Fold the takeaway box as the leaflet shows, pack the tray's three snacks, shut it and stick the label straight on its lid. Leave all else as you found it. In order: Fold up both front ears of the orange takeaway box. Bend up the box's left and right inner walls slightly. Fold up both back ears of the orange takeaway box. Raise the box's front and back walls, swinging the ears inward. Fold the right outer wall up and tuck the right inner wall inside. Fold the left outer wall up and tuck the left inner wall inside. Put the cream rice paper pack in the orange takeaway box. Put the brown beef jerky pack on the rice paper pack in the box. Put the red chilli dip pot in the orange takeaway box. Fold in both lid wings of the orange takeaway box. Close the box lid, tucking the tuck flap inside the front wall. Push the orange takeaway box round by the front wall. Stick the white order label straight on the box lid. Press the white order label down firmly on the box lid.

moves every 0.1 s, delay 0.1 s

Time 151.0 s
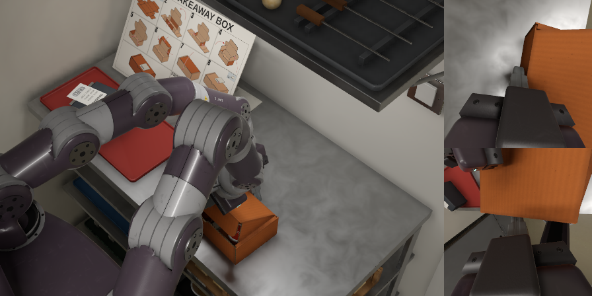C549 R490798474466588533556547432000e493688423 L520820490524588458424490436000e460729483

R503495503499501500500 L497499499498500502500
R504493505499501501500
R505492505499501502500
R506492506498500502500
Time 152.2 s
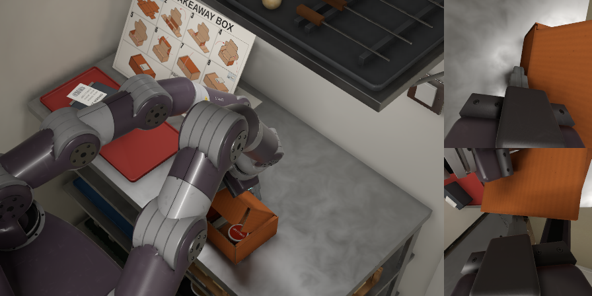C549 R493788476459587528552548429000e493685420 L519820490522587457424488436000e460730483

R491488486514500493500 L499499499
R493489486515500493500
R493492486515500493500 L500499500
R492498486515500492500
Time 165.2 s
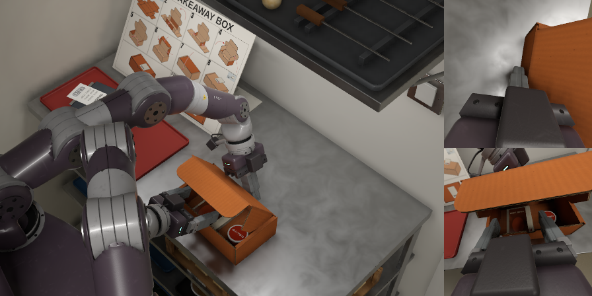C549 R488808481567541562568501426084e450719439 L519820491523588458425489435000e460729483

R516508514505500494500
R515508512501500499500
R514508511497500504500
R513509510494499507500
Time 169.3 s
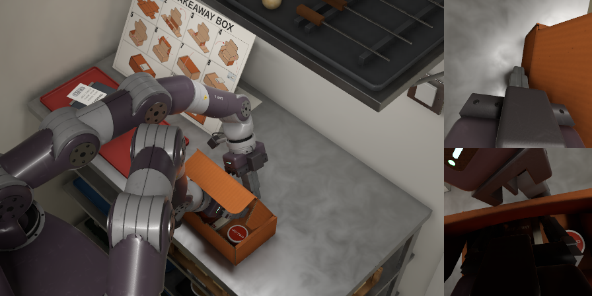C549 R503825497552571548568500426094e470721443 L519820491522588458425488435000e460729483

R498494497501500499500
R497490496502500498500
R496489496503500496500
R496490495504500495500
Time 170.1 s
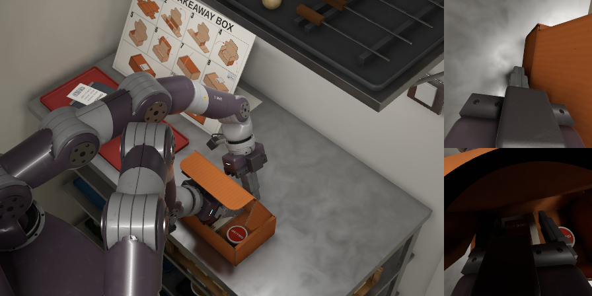C549 R501818493561557556568500426084e464719442 L519820491523588458425489435000e460729483

R492488491511500488500
R490489489511500489500
R488489488510500490500
R487490487507500492500
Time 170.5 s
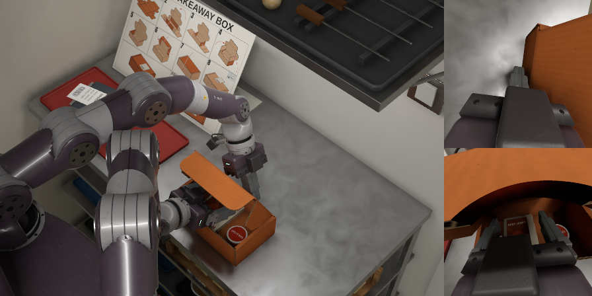C549 R497813489568537563568500426084e457724442 L519820491523588458425489435000e460729483

R486490486
R485490485500501500500
R483491484496501504500
R484492484493499507493
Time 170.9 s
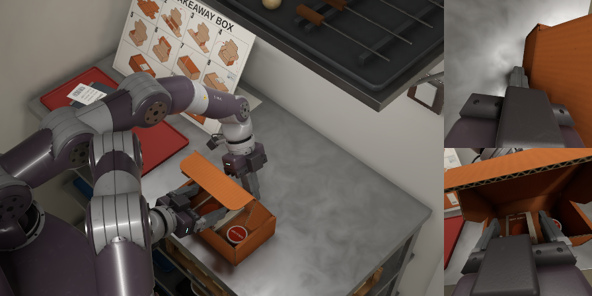C549 R490809483569537563567500426084e450720439 L519820491523588458425489435000e460729483

R488493486494498509500
R491494488495497509493
R491494490495496508500
R491492489495495509485
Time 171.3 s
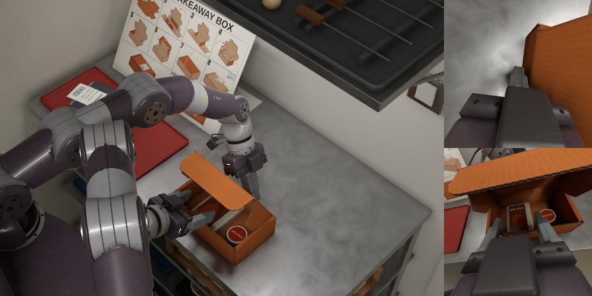C549 R485806477560550562571503429070e450709435 L519820491523588458425489435000e460729483

R490489484495494512500
R490488482496492515487
R493488483497492516500
R496488486498492516489
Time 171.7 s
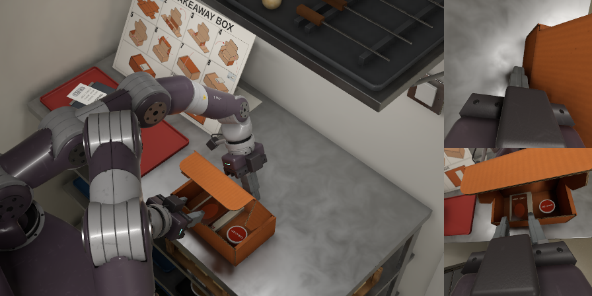C549 R481802471541564565577514437042e457696428 L519820491523588458425489435000e460729483

R498487488499491515500
R499487489500491516488
R500488489501492516500
R500487489501492516490
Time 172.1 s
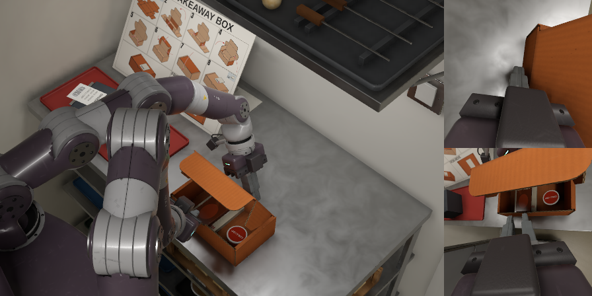C549 R481796466517571568579532447019e469687419 L519820491523588458425489435000e460729483

R499486490500491516500
R500487490500492514492
R500490491500494512500
R499493494500495509500
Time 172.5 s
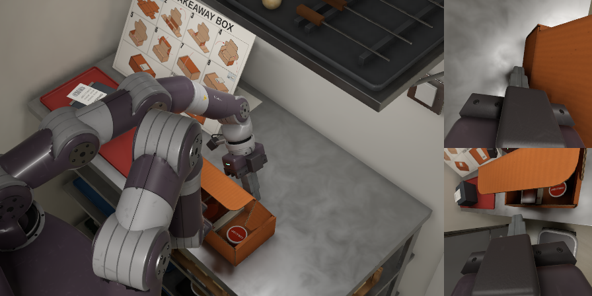C549 R481791462494572569576548456000e480682412 L519820491523588458425489435000e460729483

R499496496500497505500
R500498498500498502500
hold
R499499500
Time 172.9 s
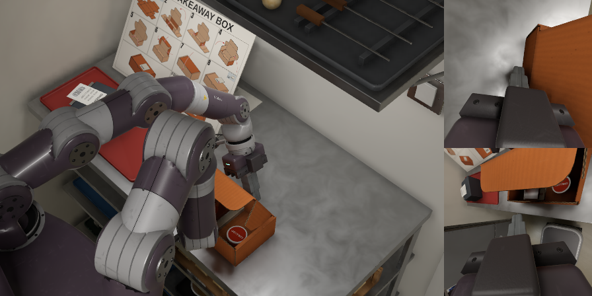C549 R481790461488572569575552459000e483681411 L519820491523588458425489435000e460729483

hold
hold
hold
R498492499502499500500 L497499500500497500500
R497485499503498499500 L495500500500495499500
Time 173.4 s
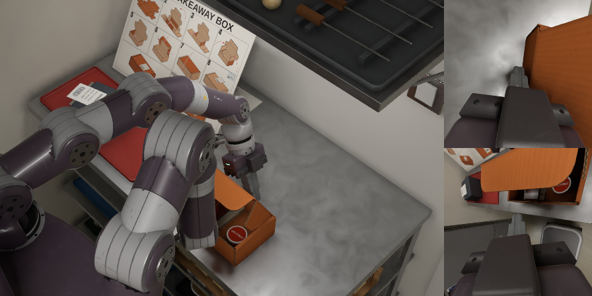C549 R481790461488571569575552459000e482680410 L519820491524588459426489434000e459728483

R499489501504498498500 L494499498501497499500
R502496505505498497500 L496499498502499499500
R504503507505498497500 L499499499503500498500
R504507507504499497500 L499500499503500497500
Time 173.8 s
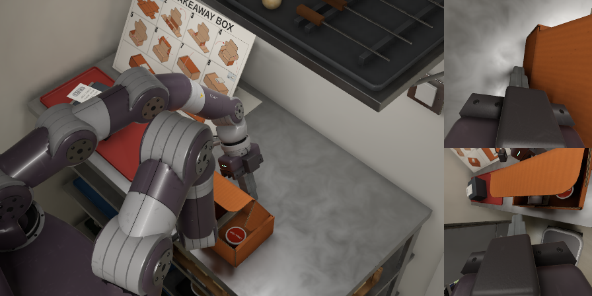C549 R481786462488567573578552465000e483681410 L517820491527588461428492431000e459724483

R504507506503500498500 L500499500503500496500
R502504504502500499500 L500498500503500496500
R501502501501500499500 L500498500503500496500
R500501500 L500498499504500496500
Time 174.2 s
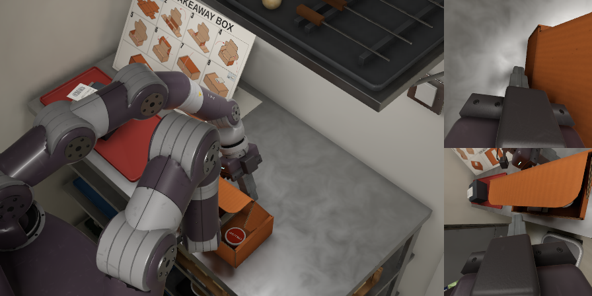C549 R483789465489565575580551467000e484684412 L518820491531588465428498431000e458721482

R500500500 L501498500504499495500
L501499500504500496500
L500499500
L500499500501500499500
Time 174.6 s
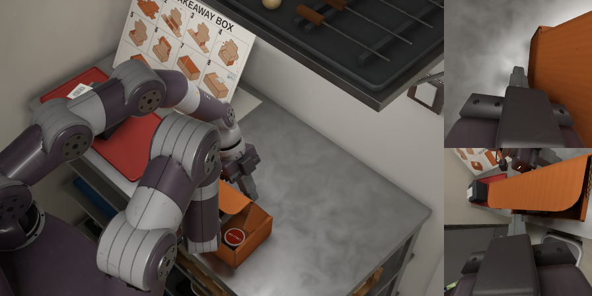C549 R483790465490565576580551467000e485684412 L518820491536588470428506431000e458719481

hold
hold
R502481493499499501500 L497499499498498502500
R506465490497498503500 L496499498496497504500
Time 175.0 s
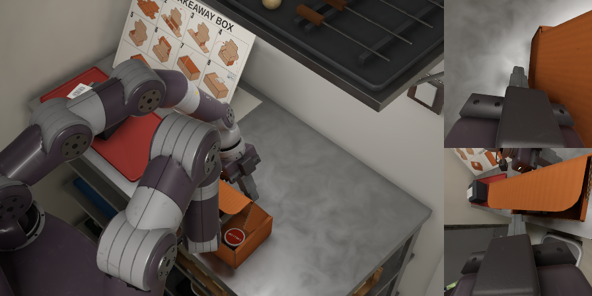C549 R483789465489565575580551468000e484681410 L518820491536588470428506431000e457719481

R510473504493497507500 L496499498495497504500
R515488524489495511500 L496500498495497505500
R518496535488495511500 L496501500495497505500
R519500534489496509500 L497501501495497504500
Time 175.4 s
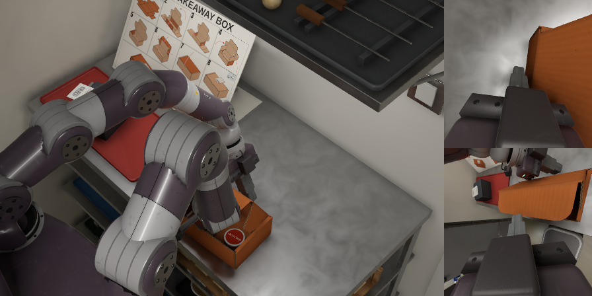C549 R488779470477571567575556466000e487676408 L516820491532588465432496427000e458721483

R513503522493497506500 L497499500496497503500
R508505510 L497498497497498503500
R503503503500500501500
R501502501 L498499498
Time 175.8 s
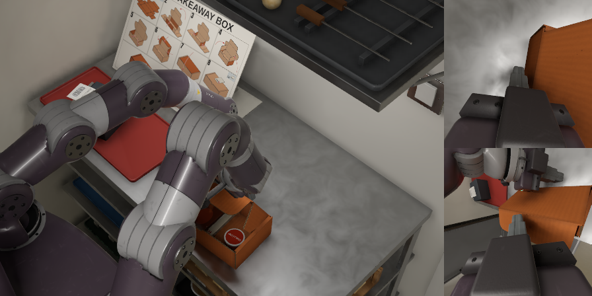C549 R494781479470575559572559463000e492680413 L516820491529588461435488425000e458722483

L499500500500499500500
R499501500
R499504499500500499500 L499499499
R498507497501500499500
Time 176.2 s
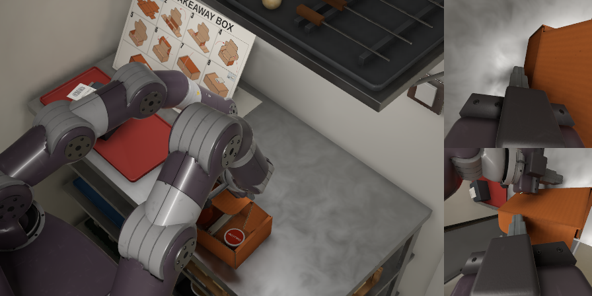C549 R495782480469575559572559463000e492681414 L515820491529588462435488425000e458722483

R495507495503500498500 L498499497
R494507494504500497500 L497499497
R493507493504500496500 L497499497
R493508492503500496500 L497499497501500499500
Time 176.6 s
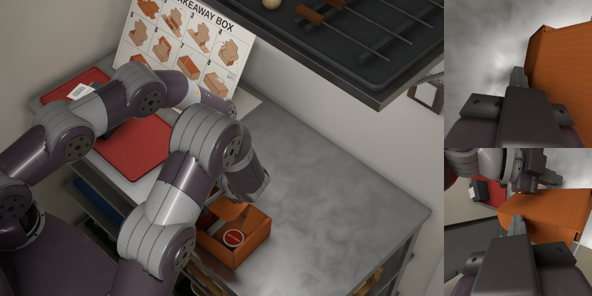C549 R493784478472572563574558466000e492682414 L515820490529588462435488425000e457722483

R492511491502500497500 L499498498503500497500
R491514490502500497500 L500498499505500496500
R493511493503500496500 L500498500505500495500
R495507494504500496500 L500498501505500495500
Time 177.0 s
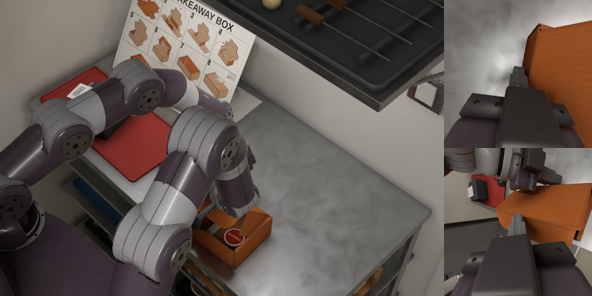C549 R491788475476570567577556469000e491684415 L514820490533588466435495424000e457718482

R496506495503500497500 L500499501505500496500
R497505496502500498500 L500499500504500497500
hold
R499500499501500499500 L499499500501500500500
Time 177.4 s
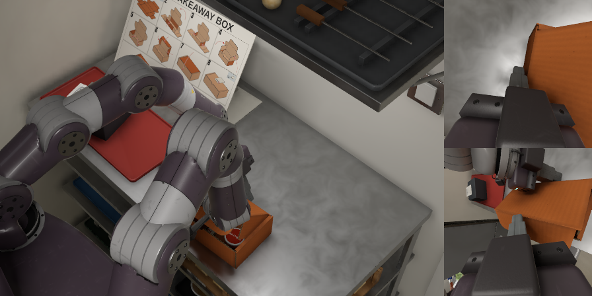C549 R489791474479568570579554471000e491685415 L515820490538588471435503424000e456716481

hold
hold
L500499499
hold
L500499499
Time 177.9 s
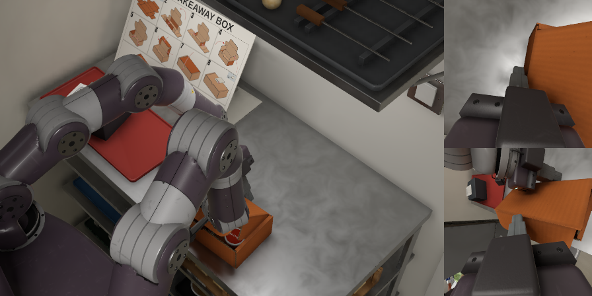C549 R489790474479568570580554472000e491685415 L515820490537588472435503424000e456716481

L501499499
hold
hold
hold
R493497493501500498500 L499499500
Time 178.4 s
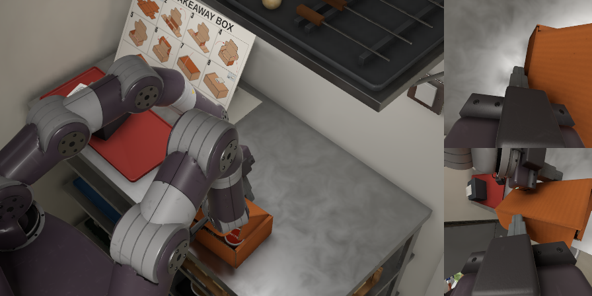C549 R489791474479568570580554472000e491685415 L515820490537588472435503424000e457716481

R487496486503500497500 L499499501
R484500483506500496500
R486506484506500495500
R490511488505500496500
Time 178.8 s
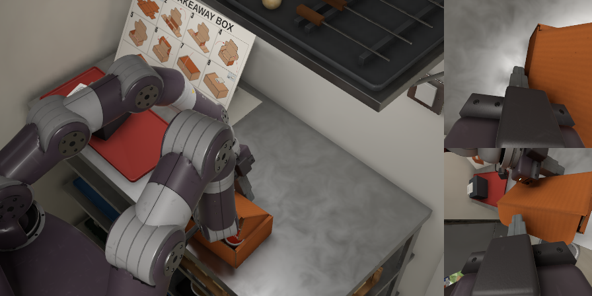C549 R484791468483565574582551475000e488686415 L515820491537588472435503424000e456716481

R493514492503500498500
R497513497501500499500 L500499500501500499500
R500512501 L500499500502500498500
R502513502 L500498500503500497500
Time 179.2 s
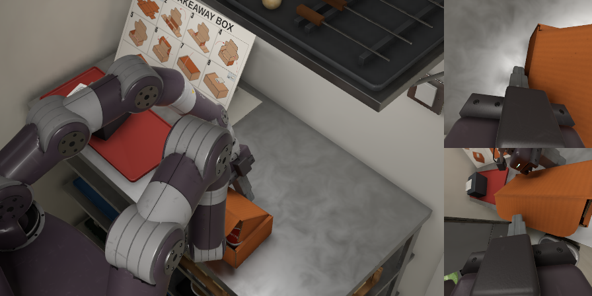C549 R482796466485563576584549477000e490692418 L515820491538588473435505424000e456716481

R503513503 L501498500504501496500
R504513504497500502500 L501498500505500495500
R505513505494500505500 L500498500505500495500
R505511506492500507500 L500498500505500496500
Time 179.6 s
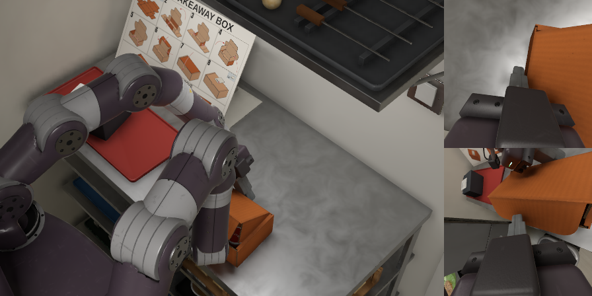C549 R484802468483564575583551475000e493697421 L516819491544587478435514425000e455714480

R505509506490501508500 L500498500505500496500
R504508503490501508500 L500497500507500494500
R502508501491500507500 L501497500508500492500
R500508500493500505500 L501496500509500492500
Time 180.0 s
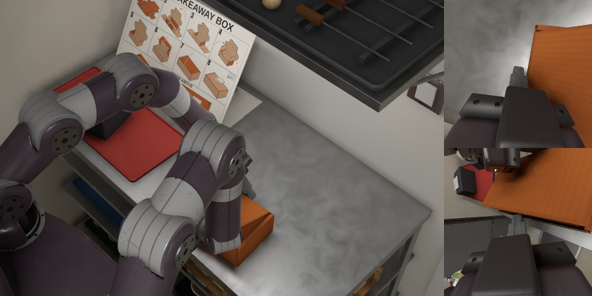C549 R485807469475572565576556468000e495698423 L517818492551585486437526427000e454712478

R499506500496501503500 L500496500510500492500
R498503499 L500496500509500492500
R498500497500500501500 L499497500508500493500
R496498495500500500500 L499499500505500496500
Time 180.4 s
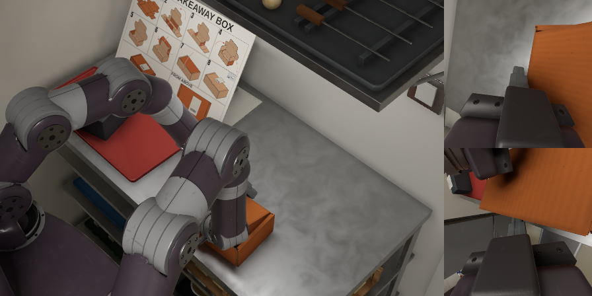C549 R485810469472574561573558464000e496699424 L517817493560580497440543432000e450713473

R494497494 L499500499503499497500
R493496493 L500500500504499496500
R495493492 L501499500505500495500
R506484489 L501498500505500494500
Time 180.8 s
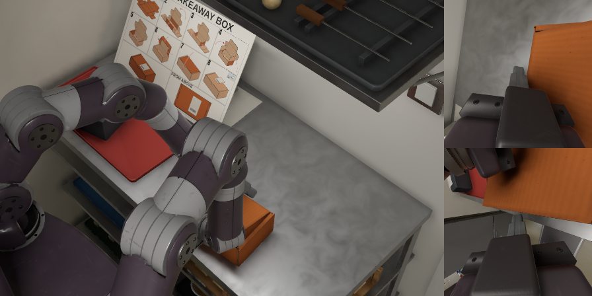C549 R483808466472574561573558464000e495697422 L517817493564577502443549434000e448714471

R518476489 L500498500506500494500
R529480496 L500498500506500494500
R534490503 L500498500506500494500
R527504507 L501499500506500494500
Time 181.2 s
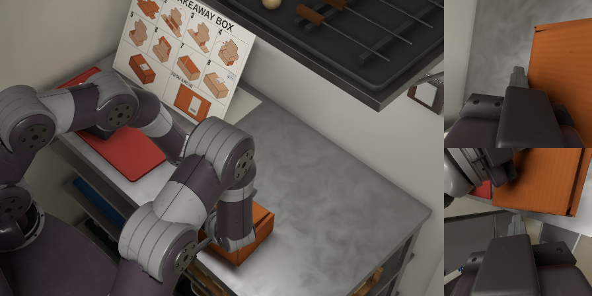C549 R492800463472574561573558464000e500691415 L517816493569572508447559439000e445716468

R517513506 L500498501506500494500
R508510503500500500500
L499500500501499498500
hold
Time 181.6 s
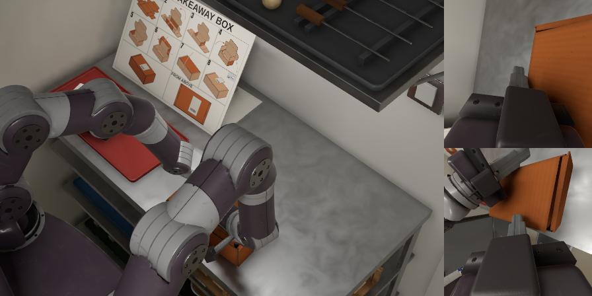C549 R499804466471574561573558464000e504695416 L518815493573567512450565443000e443718467

hold
hold
hold
R501504502500499500500
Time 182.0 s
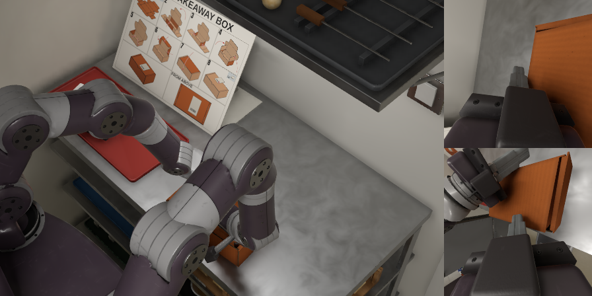C549 R499804465471574561573558464000e504695416 L518815494573567513450565443000e443718467

R502508504
R502509503500499500500
R500508501
R499505500
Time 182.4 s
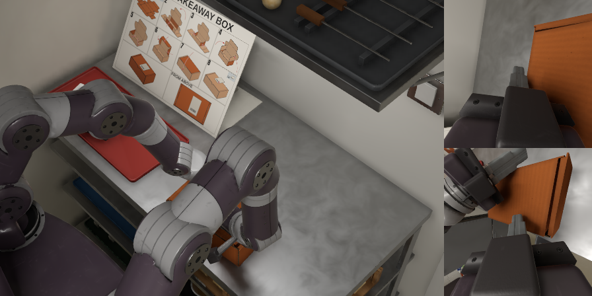C549 R500808467470574561574558465000e506699418 L517815493573567513450565443000e443718467

hold
R499500499
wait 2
R499503499
R499505499
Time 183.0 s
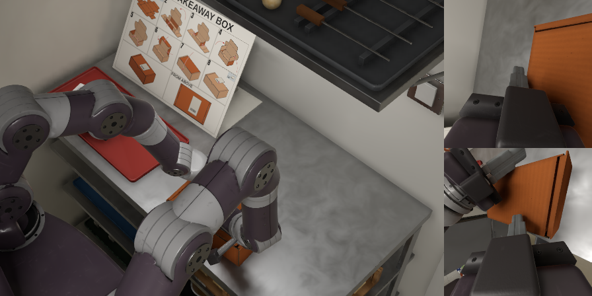C549 R500809467470574561574558465000e506700419 L517815493573567513451565443000e443718467

R499506499 L500499499
R499505499
R499504499
R499504499
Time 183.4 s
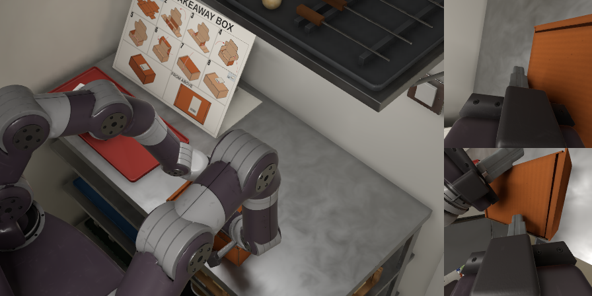C549 R500811467470574561574558466000e507702419 L518815493574567513451565443000e443718466

hold
hold
R495489500 L490481506
R489477502499500499500 L478466512501500499506
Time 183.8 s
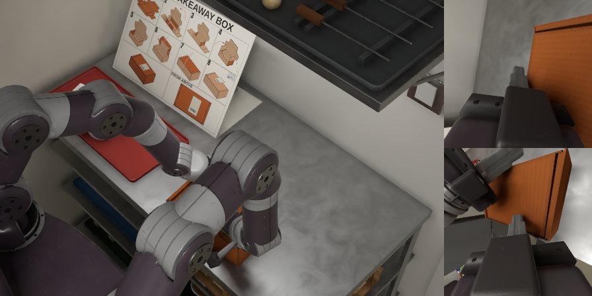C549 R499810467470574561573558465000e506700419 L516813495573567513451565443000e442716467

R471481505500500498500 L465469514503499499500
R454494507500500497500 L455481514505498499508
R448501509499501496500 L451489515506497498500
R449503510499501497500 L451492515506497498503
